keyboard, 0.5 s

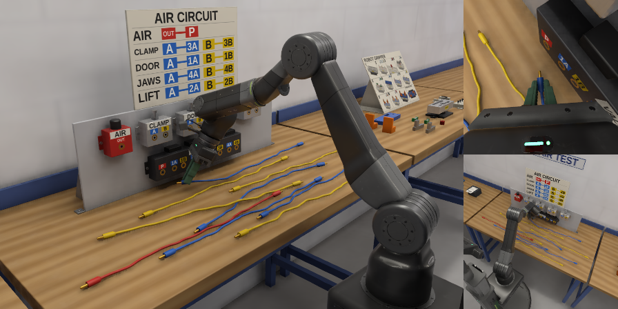R -142 518 1228, -48 87 -13, -26 0 96, 12. Base. Camera 555, 0 34 94, 100 1 0

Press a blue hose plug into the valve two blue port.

> d31 r36 w12 e26 x12
